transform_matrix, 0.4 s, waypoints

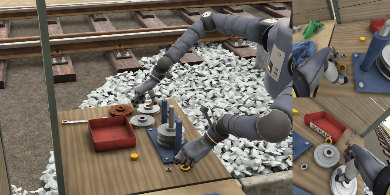R 607 -267 46, 2 14 -99, 96 26 6, 30, tips 15 16 107, 16 78 108, 6 43 74, -10 40 66, -21 39 59. L 483 163 34, 22 -38 -90, -86 -51 0, 29, tips 16 -17 107, 16 -77 108, 6 -44 74, -10 -40 66, -22 -39 60. Base. Camera 715 1505 929, -6 -90 -42, -100 7 -1
right matrix: -0.266 0.964 0.023 0.607 0.956 0.260 0.138 -0.267 0.127 0.059 -0.990 0.046; gripper: 0.030; thumb: 0.015 0.016 0.107; index: 0.016 0.078 0.108; middle: 0.006 0.043 0.074; ring: -0.010 0.040 0.066; little: -0.021 0.039 0.059
left matrix: 0.459 -0.860 0.223 0.483 -0.771 -0.511 -0.380 0.163 0.441 0.003 -0.898 0.034; gripper: 0.029; thumb: 0.016 -0.017 0.107; index: 0.016 -0.077 0.108; middle: 0.006 -0.044 0.074; ring: -0.010 -0.040 0.066; little: -0.022 -0.039 0.060
base: 0.000 0.000 0.000

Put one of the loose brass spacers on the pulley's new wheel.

right matrix: -0.672 0.728 0.139 0.621 0.735 0.678 0.005 -0.235 -0.090 0.106 -0.990 0.045; gripper: 0.031; thumb: 0.015 0.015 0.107; index: 0.015 0.078 0.107
left matrix: 0.464 -0.856 0.227 0.483 -0.769 -0.517 -0.375 0.163 0.439 0.000 -0.899 0.035; thumb: 0.016 -0.016 0.107; index: 0.017 -0.076 0.107; middle: 0.006 -0.043 0.074; little: -0.021 -0.039 0.060
